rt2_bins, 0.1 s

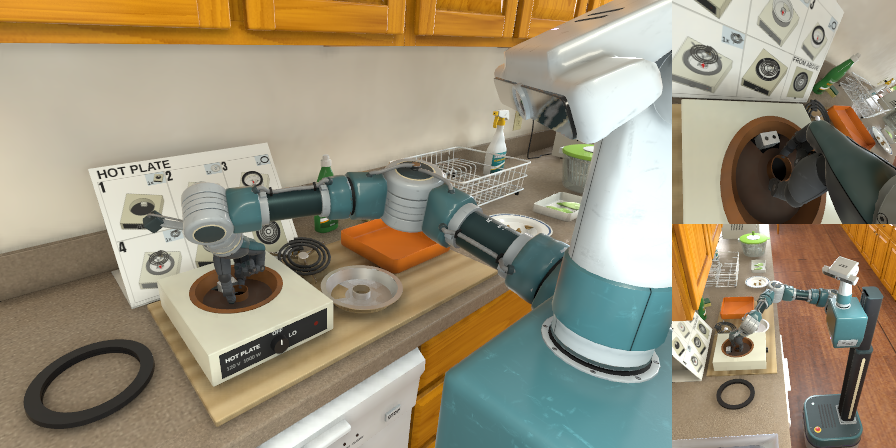R 610 67 76, 0 0 -100, 69 -73 0, 21, tips 15 21 124, 15 69 126, 6 44 68, -10 40 61, -21 40 55. Base. Camera -20 322 493, 72 -57 -40, -62 -79 0

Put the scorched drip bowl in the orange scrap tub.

0 128 127 134 128 128 128 240 128 128 128 128 128 128 128 128 127 128 128 128 128 128 128 128 128 128
